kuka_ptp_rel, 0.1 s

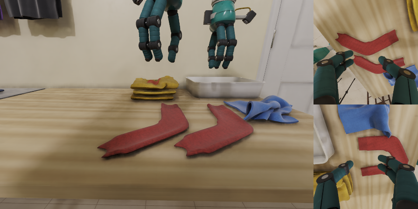R joints 116 56 -65 76 95 -103 -130, 598 -174 925, -4 1 -100, -100 5 4, 58, tips 0 -39 146, 12 36 147, -12 37 146. L joints 127 38 -71 88 -78 100 46, 488 -14 943, -2 3 -100, 84 -54 -4, 59, tips 0 39 145, 12 -37 147, -12 -37 147. Torso joints 359. Base. Head 0 17. Camera 185 0 925, 96 0 -30, 0 -100 0

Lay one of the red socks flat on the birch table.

R: PTP_REL {A1 -1.06, A2 0.51, A3 0.00, A4 0.61, A5 -0.25, A6 0.66, A7 0.00}
R: GRIP(47.2)
R: SET_thumb({thumb_x 0.0, thumb_y 1.5, thumb_z 0.0})
R: SET_index({index_x 0.0, index_y -1.4, index_z 0.0})
R: SET_middle({middle_x 0.0, middle_y -1.4, middle_z 0.0})
L: PTP_REL {A1 -0.57, A2 -1.04, A3 -0.12, A4 1.52, A5 -0.48, A6 -0.65, A7 -1.11}
L: GRIP(45.5)
L: SET_index({index_x 0.0, index_y 2.4, index_z 0.0})
L: SET_middle({middle_x 0.0, middle_y 1.8, middle_z 0.0})
